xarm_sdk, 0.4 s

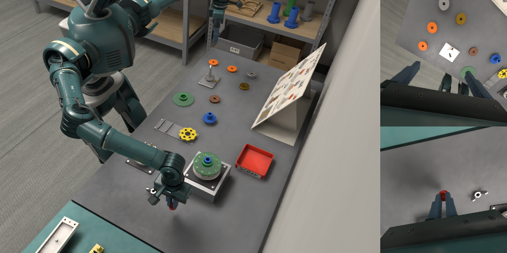R 577 -379 917, 0 0 -100, -100 -5 0, 11. L 362 383 1110, 0 0 -100, 34 -94 0, 110. Base. Camera 853 -847 1862, -30 62 -72, 88 47 4
right.set_servo_cartesian([576.8, -379.2, 917.1, 179.8, -0.2, -87.3])
right.set_gripper_position(81)
left.set_servo_cartesian([361.8, 382.8, 1110.3, -179.7, 0.1, 19.9])
left.set_gripper_position(850)
base.move(0.0, 0.0, 0.0)

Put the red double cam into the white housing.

right.set_servo_cartesian([522.4, -338.9, 936.0, 179.4, 0.1, -60.3])
right.set_gripper_position(0)
left.set_servo_cartesian([362.1, 382.8, 1110.5, -179.7, 0.1, 19.9])
base.move(-0.2, 0.0, 0.0)
